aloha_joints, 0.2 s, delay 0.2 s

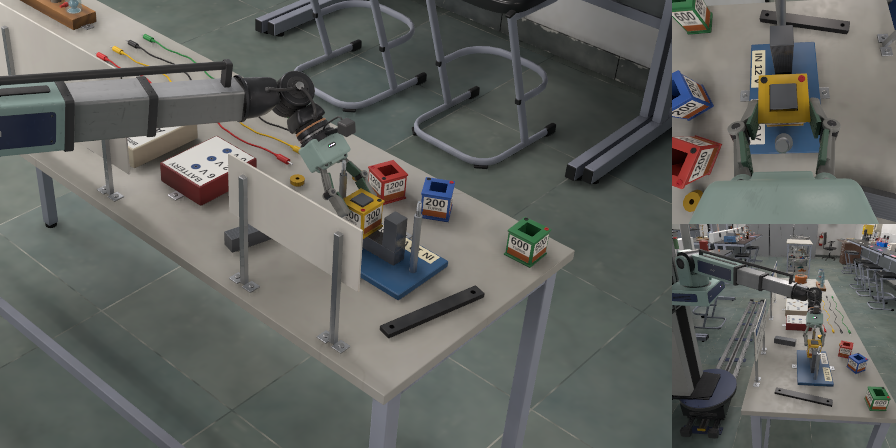R joints 22 83 123 144 -48 -70 -99, 718 -439 91, -1 -75 -67, -100 1 0, 59. Torso joints 691. Base. Camera -550 -1511 1260, 60 53 -59, 68 -73 4
[0.382, 1.450, 0.123, 0.144, -0.834, -1.213, -1.736, 0.61, 0.691, 0.000, 0.000, 0.000]

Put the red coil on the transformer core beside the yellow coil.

[0.382, 1.464, 0.122, 0.143, -0.828, -1.223, -1.748, 0.72, 0.691, 0.000, 0.000, 0.000]
